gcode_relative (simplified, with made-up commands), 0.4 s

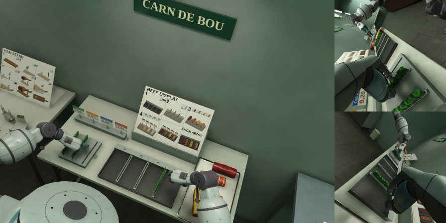R 622 -146 132, 33 7 -94, -7 100 6, 22, tips 21 37 153, 30 79 155, 6 79 154. L 601 471 55, 50 2 -86, -5 100 0, 23, tips 21 -36 153, 30 -79 155, 5 -79 154. Base. Camera -109 -258 1492, 63 20 -75, 41 -90 11

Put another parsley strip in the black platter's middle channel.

T1 G91 G1 X32.1 Y-83.8 Z6.9 A-1.0 B-6.1 C-0.6 S21.7
T2 G91 G1 X0.0 Y0.0 Z0.0 A0.0 B0.0 C0.0 S23.0
